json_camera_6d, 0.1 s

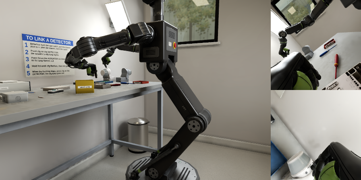R -286 -231 1860, 8 95 31, -94 -3 34, 0, tips 21 44 81, 17 48 124, 6 43 74, -10 40 66, -22 38 60. L -285 -97 1361, 32 80 51, -49 60 -64, 0, tips 21 -44 80, 18 -47 124, 6 -44 74, -10 -41 66, -22 -39 60. Base. Camera 988, -1 -99 -12
{"right": {"position": [-0.286, -0.231, 1.860], "rotation": [-0.330, 0.320, -0.888, -0.940, -0.031, 0.338], "gripper": 0.000, "thumb": [0.021, 0.044, 0.081], "index": [0.017, 0.048, 0.124], "middle": [0.006, 0.043, 0.074], "ring": [-0.010, 0.040, 0.066], "little": [-0.022, 0.038, 0.060]}, "left": {"position": [-0.285, -0.097, 1.361], "rotation": [0.812, 0.047, -0.582, -0.491, 0.596, -0.636], "gripper": 0.000, "thumb": [0.021, -0.044, 0.080], "index": [0.018, -0.047, 0.124], "middle": [0.006, -0.044, 0.074], "ring": [-0.010, -0.041, 0.066], "little": [-0.022, -0.039, 0.060]}, "base": [0.000, 0.000, 0.000]}

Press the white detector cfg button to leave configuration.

{"right": {"position": [-0.287, -0.226, 1.863], "rotation": [-0.329, 0.320, -0.889, -0.941, -0.030, 0.338], "gripper": 0.000, "thumb": [0.021, 0.044, 0.081], "index": [0.017, 0.048, 0.125], "middle": [0.006, 0.043, 0.075], "ring": [-0.010, 0.040, 0.067], "little": [-0.022, 0.038, 0.060]}, "left": {"position": [-0.285, -0.096, 1.361], "rotation": [0.812, 0.047, -0.582, -0.491, 0.596, -0.636], "gripper": 0.000, "thumb": [0.021, -0.044, 0.080], "index": [0.017, -0.048, 0.124], "middle": [0.006, -0.044, 0.075], "ring": [-0.010, -0.041, 0.066], "little": [-0.022, -0.039, 0.060]}, "base": [0.000, 0.000, 0.000]}
